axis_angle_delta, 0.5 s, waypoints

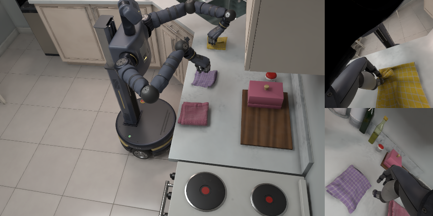R 526 -152 1037, 5 1 -100, 99 12 5, 12, tips 15 28 125, 15 66 126, 7 44 74, -10 40 66, -22 39 60. L 533 222 945, 0 0 -100, 87 50 0, 0, tips 15 -38 125, 16 -52 126, 6 -44 72, -10 -40 64, -21 -39 57. Base. Camera 714 -1357 2196, -24 60 -77, 96 24 -11

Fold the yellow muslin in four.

right gripper: 1.2; thumb: 0.0 -0.1 0.0; index: 0.0 0.0 0.0; middle: 0.0 0.0 0.0; ring: 0.0 0.0 0.0; little: 0.1 0.0 0.0
left position: 0.0 0.5 0.9; rotation: -0.87 -0.40 -0.29 4.1; gripper: 0.0; thumb: 0.3 -2.5 -1.1; index: 0.5 2.4 -1.1; middle: 0.0 0.0 -0.6; ring: 0.0 0.0 -0.5; little: 0.0 0.0 -0.4
base: 0.0 0.0 0.0
